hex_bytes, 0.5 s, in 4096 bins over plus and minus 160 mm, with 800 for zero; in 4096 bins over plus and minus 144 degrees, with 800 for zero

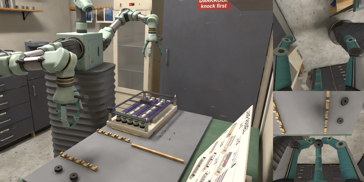R -251 367 733, 0 100 -1, -86 0 -51, 20, tips 0 -17 146, 16 9 146, -16 10 146. L 118 219 1624, 0 100 0, -24 0 -97, 142, tips 0 82 147, 71 -41 147, -71 -41 147. Base. Camera 1359, 1 30 95, 100 -2 0

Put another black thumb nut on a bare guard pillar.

4751EF805800800800F6A8008008007FE80E803800800800800800800800800800000800800800800800800800800800800800800
